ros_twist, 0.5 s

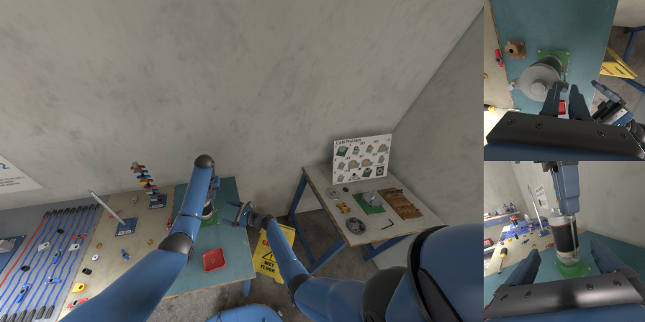R 558 -13 158, 49 87 -9, 87 -50 0, 94. L 615 43 222, 0 0 -100, -11 -99 0, 21. Base. Camera 110 -15 939, 70 -13 -70, -19 -98 0

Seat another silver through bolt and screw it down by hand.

right_twist: {linear: {x: 0.000, y: 0.000, z: 0.000}, angular: {x: 0.00, y: 0.00, z: 0.00}}
right_gripper: {position: 0.094}
left_twist: {linear: {x: 0.001, y: 0.000, z: 0.001}, angular: {x: 0.00, y: 0.00, z: 1.26}}
left_gripper: {position: 0.021}
cmd_vel: {linear: {x: 0.000, y: 0.000}, angular: {z: 0.000}}
